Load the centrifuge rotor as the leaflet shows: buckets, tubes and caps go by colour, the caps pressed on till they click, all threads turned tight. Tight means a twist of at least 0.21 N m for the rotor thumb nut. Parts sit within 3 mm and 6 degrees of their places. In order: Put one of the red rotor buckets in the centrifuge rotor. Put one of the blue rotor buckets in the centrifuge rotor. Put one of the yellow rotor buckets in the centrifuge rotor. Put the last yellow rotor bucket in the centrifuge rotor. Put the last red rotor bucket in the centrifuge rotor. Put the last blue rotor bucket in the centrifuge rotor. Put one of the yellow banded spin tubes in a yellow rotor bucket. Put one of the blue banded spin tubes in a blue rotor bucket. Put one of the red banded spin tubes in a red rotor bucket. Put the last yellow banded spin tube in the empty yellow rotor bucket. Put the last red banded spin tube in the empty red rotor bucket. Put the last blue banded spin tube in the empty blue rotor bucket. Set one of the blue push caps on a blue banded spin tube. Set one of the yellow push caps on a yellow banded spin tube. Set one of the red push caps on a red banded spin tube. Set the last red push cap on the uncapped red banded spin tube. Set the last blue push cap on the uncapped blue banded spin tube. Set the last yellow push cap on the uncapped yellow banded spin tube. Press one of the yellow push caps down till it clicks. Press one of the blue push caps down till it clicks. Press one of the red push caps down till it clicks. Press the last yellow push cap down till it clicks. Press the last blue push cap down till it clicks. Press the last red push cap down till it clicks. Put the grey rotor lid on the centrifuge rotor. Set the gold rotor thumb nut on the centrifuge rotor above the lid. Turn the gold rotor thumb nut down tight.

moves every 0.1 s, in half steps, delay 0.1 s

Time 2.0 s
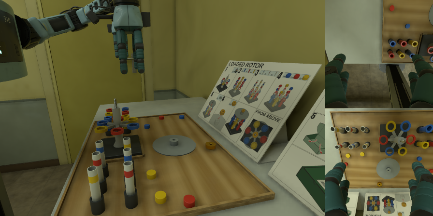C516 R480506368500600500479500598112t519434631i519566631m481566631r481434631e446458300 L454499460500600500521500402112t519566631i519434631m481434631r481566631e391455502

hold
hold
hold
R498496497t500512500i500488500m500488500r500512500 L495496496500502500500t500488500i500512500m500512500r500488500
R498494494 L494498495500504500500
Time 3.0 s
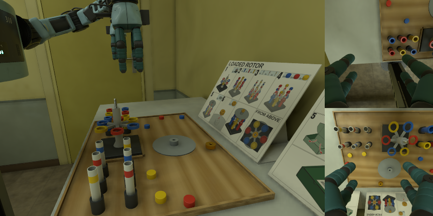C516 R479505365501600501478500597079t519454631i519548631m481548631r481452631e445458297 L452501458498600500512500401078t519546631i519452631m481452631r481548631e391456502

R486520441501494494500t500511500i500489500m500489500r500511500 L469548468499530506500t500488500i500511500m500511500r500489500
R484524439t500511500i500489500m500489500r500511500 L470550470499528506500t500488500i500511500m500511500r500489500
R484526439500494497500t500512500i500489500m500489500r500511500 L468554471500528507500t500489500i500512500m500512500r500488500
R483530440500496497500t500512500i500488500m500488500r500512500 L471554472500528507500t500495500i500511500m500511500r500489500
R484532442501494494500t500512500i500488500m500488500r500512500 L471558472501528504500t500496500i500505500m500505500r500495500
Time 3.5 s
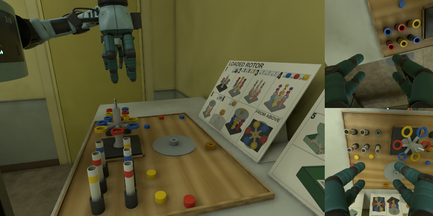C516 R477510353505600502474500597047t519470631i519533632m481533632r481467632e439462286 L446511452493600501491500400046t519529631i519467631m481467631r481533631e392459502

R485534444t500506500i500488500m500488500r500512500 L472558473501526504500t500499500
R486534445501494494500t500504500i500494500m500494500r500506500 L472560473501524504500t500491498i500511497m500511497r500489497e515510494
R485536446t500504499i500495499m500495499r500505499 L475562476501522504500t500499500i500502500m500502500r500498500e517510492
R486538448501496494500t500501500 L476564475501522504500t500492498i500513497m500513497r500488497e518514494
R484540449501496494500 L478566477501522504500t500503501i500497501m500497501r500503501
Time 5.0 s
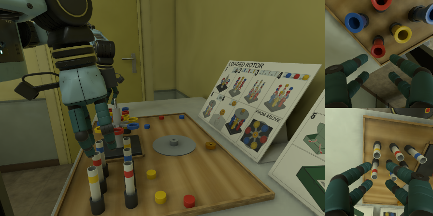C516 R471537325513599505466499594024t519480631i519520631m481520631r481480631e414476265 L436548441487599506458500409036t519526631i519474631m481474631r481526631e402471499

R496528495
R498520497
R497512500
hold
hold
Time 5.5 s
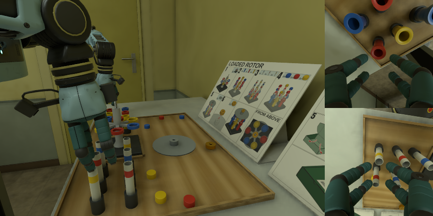C516 R470543324513599505466500594024t519480631i519520631m481520631r481480631e412477264 L436549441487599506458500409036t519526631i519474631m481474631r481526631e402472499

hold
hold
hold
L496500501
R496498501
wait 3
L500502500
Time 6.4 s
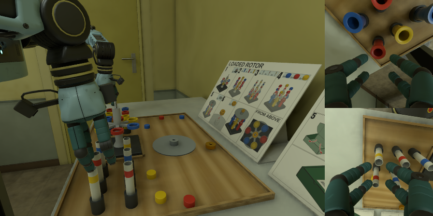C516 R470543324513599505466500594024t519480631i519520631m481520631r481480631e412477264 L436549441487599506458500409036t519526631i519474631m481474631r481526631e402472499

L501508502500498500500
L501518502
L501526502
L498526501
L498520501t500494500i500506500m500506500r500494500
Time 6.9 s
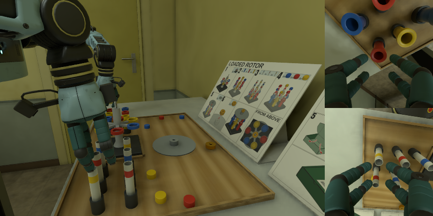C516 R470543324513599505466500594024t519480631i519520631m481520631r481480631e412477264 L436552441487599506459500409036t519526631i519474631m481474631r481526631e403473498

Lt500488500i500512500m500512500r500488500
L498504501499502498500t500488500i500512500m500512500r500488500
Lt500497500i500506500m500506500r500494500
Lt500496498i500508497m500504498r500496498
L498502501t500491495i500516493m500509495r500491495
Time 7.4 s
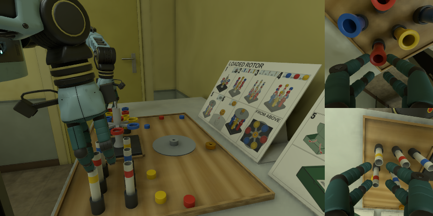C516 R470543324513599505466500594024t519480631i519520631m481520631r481480631e412477264 L436554441488599506458500409026t519520632i519478633m481484631r481516631e403474498

Lt500487494i500520491m500514493r500487493
hold
Lt500485495i500522492m500510496r500491496
L497492500m500506498r500494498e500492500
L497478500e498482501
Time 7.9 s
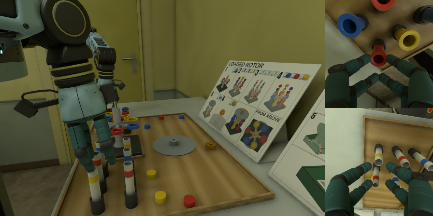C516 R470543324513599505466500594024t519480631i519520631m481520631r481480631e412477264 L436554441488599506458500409023t519519630i519479631m481494626r481507626e403474498

L497450500
L497418500500502500500
L504398489500508500500
L514394472500520500500
L526404451501534502500
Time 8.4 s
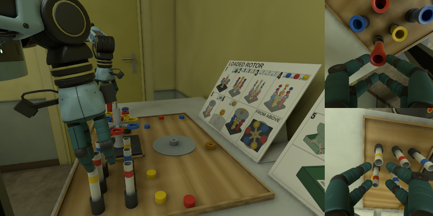C516 R470543324513599505466500594024t519480631i519520631m481520631r481480631e412476264 L437541441488599506456500410023t519518630i519479631m481494627r481506626e401469499

L534422432501544502500
L541442422501550502500
L543458415500554500500
L545470414500556500500e563482418
L545478411499558498500
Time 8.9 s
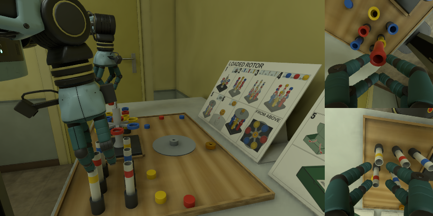C516 R470543324513599505466500594024t519480631i519520631m481520631r481480631e412476264 L445527426490599510430500429023t519518630i519479631m481494627r481506627e412463488

L547484410499558498500
L547492410499558498500t500487496i500523491
L546502415499556498500
L542512423499552498500
L533518438499540498500
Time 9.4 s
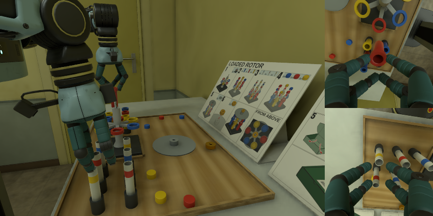C516 R470543324513599505466500594024t519480631i519520631m481520631r481480631e412477264 L455525408494599514407500463023t519518631i519479631m481494627r481506627e423461470

L522522459499528498500
L510518477
L504512492499508498500
hold
hold
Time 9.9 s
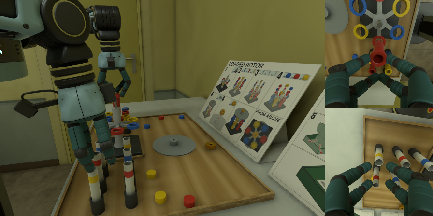C516 R470543324513599505466500594024t519480631i519520631m481520631r481480631e412477264 L459529401497599514402500478023t519518631i519479631m481494627r481506627e427464461

hold
L497498502
L497500502
L495504504499498498500
L495514504498498497500
L495530504
L496546501
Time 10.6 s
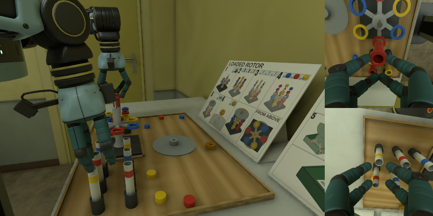C516 R470543324513599505466500594024t519480631i519520631m481520631r481480631e412477264 L459530401498599514402501478023t519518631i519479631m481494627r481506627e427464462

L497558502
L497564502
L497560502
L497552502
L498536501
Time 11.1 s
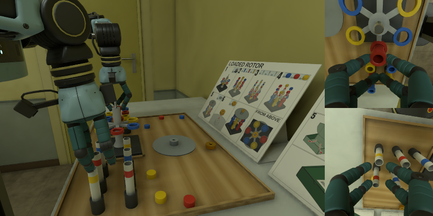C516 R470543324513599505466500594024t519480631i519520631m481520631r481480631e412477264 L459541401498599513403501478023t519518631i519479631m481494627r481506627e427470461

L498524501
L498512501
hold
hold
L497500502
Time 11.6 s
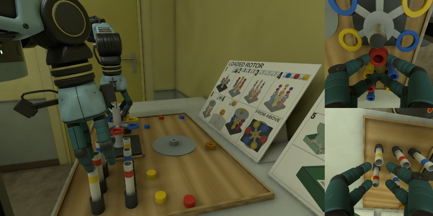C516 R470543324513599505466500594024t519480631i519520631m481520631r481480631e412477264 L459546401498599513402501478023t519518631i519479631m481494627r481506627e428472461

hold
hold
hold
L498498501500498500500t500490497i500518494m500504498r500496498
L496498501500496500500t500497499i500506498m500501499r500499499
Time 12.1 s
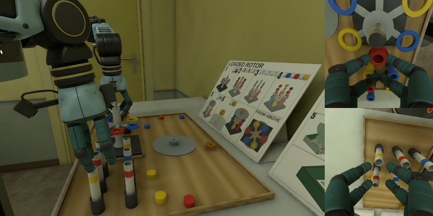C516 R470543324513599505466500594024t519480631i519520631m481520631r481480631e412477264 L459546401498599513402501478023t519518631i519479631m481494627r481506627e428472461

Lt500501500i500499500m500499500r500501500
L496496501500496500500t500503500i500497500m500497500r500503500
L498484501t500505500i500495500m500495501r500505501
L496470505500496500500t500508500i500493500m500486503r500513503
L495462526500492500500t500505500i500495499m500485503r500515503
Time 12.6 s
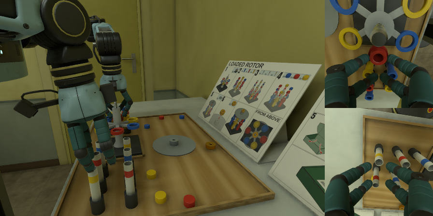C516 R470543324513599505466500594024t519480631i519520631m481520631r481480631e412477264 L459545401498599513403501475031t519523631i519475632m481490627r481510627e428472461

L490462553500484500500i500499500m500486503r500513503e484474545
L487472585500474500500m500491502r500509502e473476568
L485482609500466500500i500502500
L483496623500462503500r500503501
L482506626500460503500m500498500
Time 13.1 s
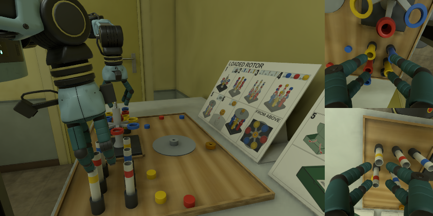C516 R470543324513599505466500594024t519480631i519520631m481520631r481480631e412477264 L457539415496599512408501461038t519527631i519473631m481475631r481525631e424468471

L482516626500460503500
L483524623501462502500r500501500
L483532613501466502500
L486538598501470502500
L487540570501478502500
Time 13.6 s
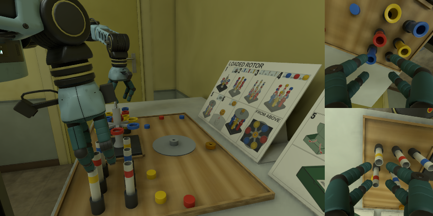C516 R470543324513599505466500594024t519480631i519520631m481520631r481480631e412477264 L454543439492599510421500438037t519527631i519473631m481473631r481526631e412469490

L494534542
L494524519
L498512507
hold
hold
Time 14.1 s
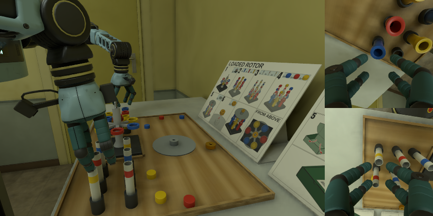C516 R470543324513599505466500594024t519480631i519520631m481520631r481480631e412477264 L453549446491599510426500432037t519527631i519473631m481473631r481526631e407472494

hold
L500502500500498500500
L503508500502496499500
L502518499e510500490
Re503498500 L500526500
L498524501
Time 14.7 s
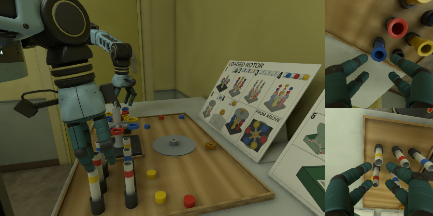C516 R470543324513599505466500594024t519480631i519520631m481520631r481480631e412477264 L453551446491599510427500431037t519527631i519473631m481473631r481526631e408472494

L498520501t500494500i500506500m500505500r500494500
Lt500488500i500512500m500512500r500488500
L498506501500502500500t500488500i500512500r500488500
Li500511500m500511500r500489500
Lt500497498i500508497m500503498r500496498
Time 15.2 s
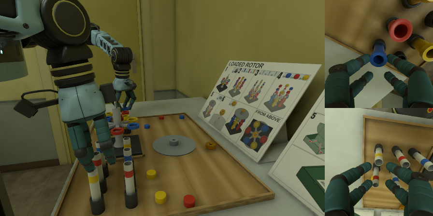C516 R470543324513599505466500594024t519480631i519520631m481520631r481480631e412477264 L453554446491599511427501431025t519519632i519478632m481483631r481517631e409473493

Lt500492496i500516494m500508496r500492496
Lt500488494i500521490m500512493r500488493
Li500519492
Lt500484495i500521491m500510496r500490496
L496490501t500485495m500506498r500494498
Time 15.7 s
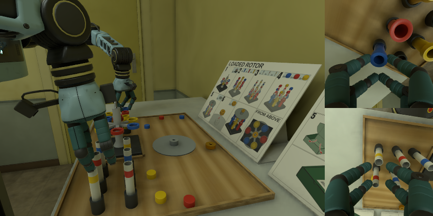C516 R470543324513599505466500594024t519480631i519520631m481520631r481480631e412477264 L454554446491599511427501432023t519519631i519480631m481493626r481506626e409473493

L496476501
L497450500
L499418498
L495398484500496500500
L492390459500490500500
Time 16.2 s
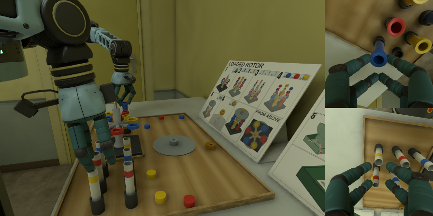C516 R470543324513599505466500594024t519480631i519520631m481520631r481480631e412477264 L453546446491599511427501432023t519519631i519480631m481493627r481506627e408470494

L487402430500482500500
L486420405498476501500
L484440389498470501500
L484456379498468501500
L482468376500466500500
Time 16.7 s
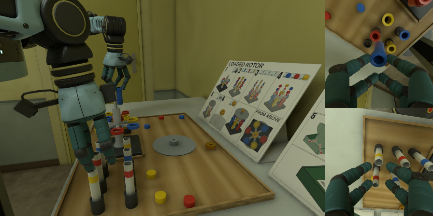C516 R470543324513599505466500594024t519480631i519520631m481520631r481480631e412477264 L451528430490599509438501422023t519519631i519480631m481493627r481506627e412463488

L482478373500466500500
L481488372500466500500e547486410
L483496370497466500500
L483506378497468500500
L484514389497472500500
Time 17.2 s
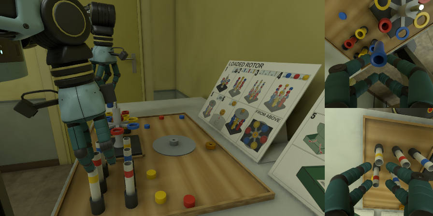C516 R470543324513599505466500594024t519480631i519520631m481520631r481480631e412477264 L448525403487599507458501409023t519519631i519480631m481493627r481506627e422459470

L488520414499478498500
L491524444499484498500
L494522469
hold
hold
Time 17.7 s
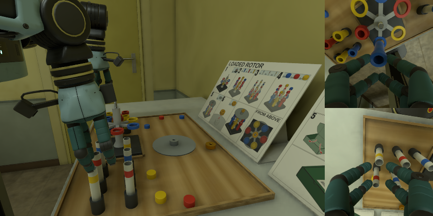C516 R470543324513599505466500594024t519480631i519520631m481520631r481480631e412477264 L446529389487599505470501405023t519519631i519480631m481493627r481506627e427461457

hold
hold
L497502502
L495506504
L495518504502500499500
L494528502
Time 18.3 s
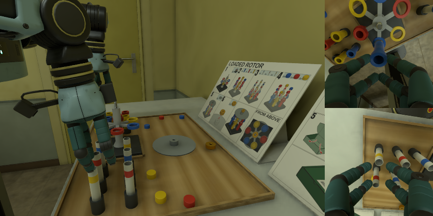C516 R470543324513599505466500594024t519480631i519520631m481520631r481480631e412477264 L446530388487599505470501404023t519519631i519480631m481493627r481506627e427462457

L496546501
L496560501
L497568502
L497564502
L498550501
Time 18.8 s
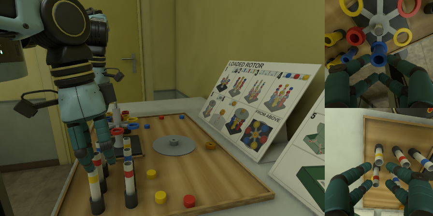C516 R470543324513599505466500594024t519480631i519520631m481520631r481480631e412477264 L446541389487599506470502404023t519519631i519480631m481493627r481506627e428466456

L498534501
L498518501
hold
hold
hold
L497500502500502500500t500493498i500512496m500503498r500497498
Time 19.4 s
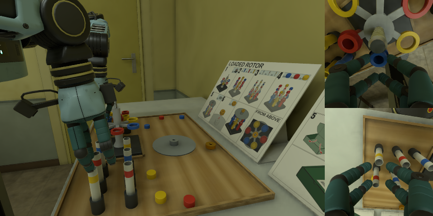C516 R470543324513599505466500594024t519480631i519520631m481520631r481480631e412477264 L446546388487599505470501404023t519519631i519480631m481493627r481506627e429470455

L497500502500504500500t500499500i500499500m500501500r500501500
L497498502500506500500t500502500i500498500m500498500r500502500
L497496502t500505500i500496500m500496500r500504500
L498484501t500509500i500494500m500488502r500513502
L498470507t500508500m500485503r500515503
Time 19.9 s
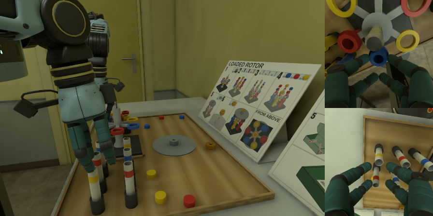C516 R470543324513599505466500594024t519480631i519520631m481520631r481480631e412477264 L446546389488599506468501405030t519522631i519476631m481491627r481509627e429470455

L493462530t500503500i500498499m500486503r500514503
L487464560m500490502r500510502e482470559
L481478594498498501500e472476586
L477492620498498501500m500496501r500504501e459480606
L473508633498498501500
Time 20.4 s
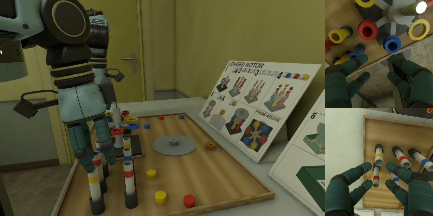C516 R470543324513599505466500594024t519480631i519520631m481520631r481480631e412477264 L444540398488599505468501405038t519527631i519473631m481476630r481525630e426465463

L472520636498498501500
L474532625
L476538608501496502500
L483540578501498502500
L489536548
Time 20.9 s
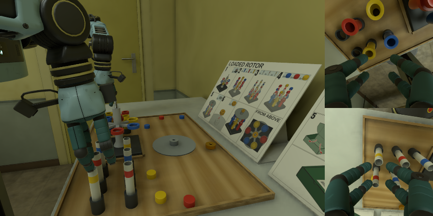C516 R470543324513599505466500594024t519480631i519520631m481520631r481480631e412477264 L440545423487599503470499405037t519527631i519473631m481474631r481526631e415466485

L494524522
hold
hold
hold
hold
L498504501500498500500
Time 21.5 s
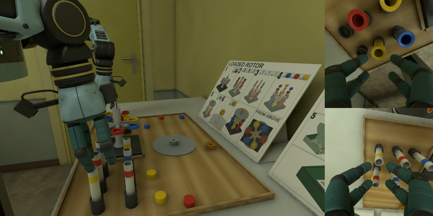C516 R470543324513599505466500594024t519480631i519520631m481520631r481480631e412477264 L439549427487599504470500405037t519527631i519473631m481474631r481526631e412468489

L501508502500496500500
L501518502
L500526500
L498526501
L498520501t500494500i500505500m500505500r500494500
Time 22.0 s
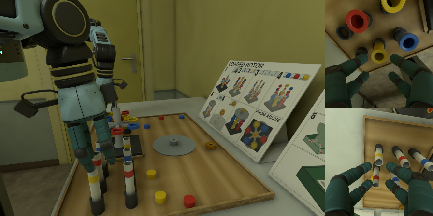C516 R470543324513599505466500594024t519480631i519520631m481520631r481480631e412477264 L439552427487599504472500404037t519527631i519473631m481474631r481526631e413469488

Lt500488500i500511500m500511500r500488500
L498504501500502500500m500511500
Lt500490500i500511500m500511500r500490500
Lt500501500i500499500m500504500r500495500
Lm500504500r500496500
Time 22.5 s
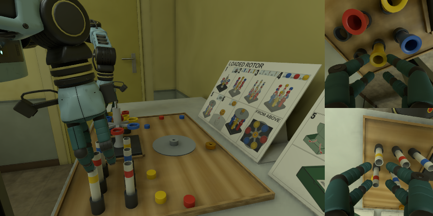C516 R470543324513599505466500594024t519480631i519520631m481520631r481480631e412477264 L439554427486599504471500404025t519519632i519478632m481485631r481514631e414470488

Lt500493498i500510497m500505498r500494498
Lt500487496i500518494m500512495r500488495
Lt500483494i500523491m500516492r500484491
L497490502t500485494r500487493
L497474502t500485494i500524491
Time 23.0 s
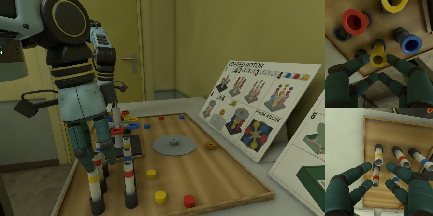C516 R470543324513599505466500594024t519480631i519520631m481520631r481480631e412477264 L439554427486599504471500404023t519518631i519478631m481494628r481505628e414470488

L497444500i500523491
L498410494500498500500t500486495e490456503
L500392477500488500500e495448494
L506392451500474500500e509448476
L511408424500460500500e527458452
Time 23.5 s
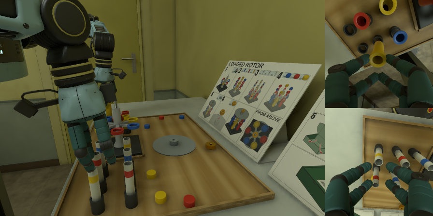C516 R470543324513599505466500594024t519480631i519520631m481520631r481480631e412477264 L440540426487599503474500403023t519518631i519478631m481494628r481505628e412465489

L515426404500450500500e540466433
L517446392500442500500e544474425
L517460387500438500500e543478418
L518472384498436501500e541484412
L518480384497436500500
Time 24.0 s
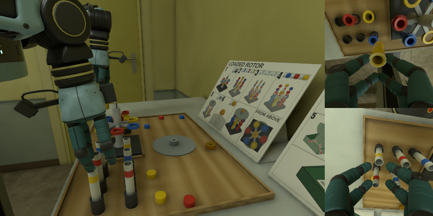C516 R470543324513599505466500594024t519480631i519520631m481520631r481480631e412477264 L443527405486599499511501401023t519518631i519478631m481494628r481505628e419457476

L519488383499436498500
L521494382499436498500
L522504386499438498500
L522512396499444498500
L517520417499454498500
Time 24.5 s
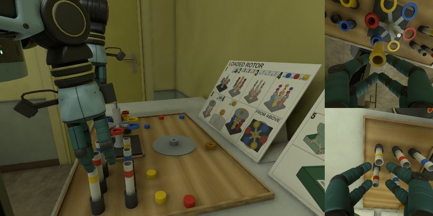C516 R470543324513599505466500594024t519480631i519520631m481520631r481480631e412477264 L448525381488599494553501415023t519518631i519478631m481494628r481505628e426456456

L511524444499468498500
L504520469498480497500
L502514489
hold
hold
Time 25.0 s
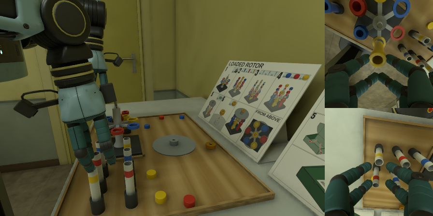C516 R470543324513599505466500594024t519480631i519520631m481520631r481480631e412477264 L450529371490599491568500427023t519518631i519478631m481494628r481505628e427458446

hold
hold
L497502500501502502500
L499506498
L499516498
L500528500
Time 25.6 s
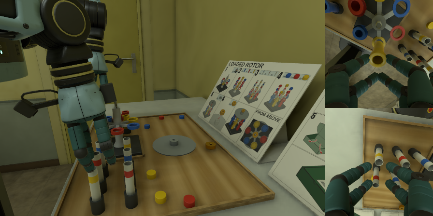C516 R470543324513599505466500594024t519480631i519520631m481520631r481480631e412477264 L450530371489599491568501426023t519518631i519478631m481494628r481505628e428458445

L498548501
L497562502
L496568501
L496564501
L498550501
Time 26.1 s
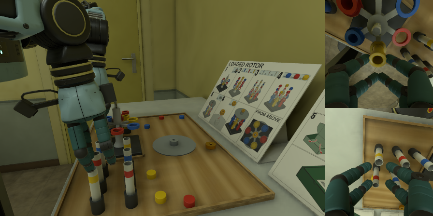C516 R470543324513599505466500594024t519480631i519520631m481520631r481480631e412477264 L450541371489599492567501426023t519518631i519478631m481494628r481505628e429463444

L498534501500500500500
L498518501
hold
hold
L497500502500498500500t500489497i500518494m500507497r500493497
Lt500496499i500506498m500502499r500498499
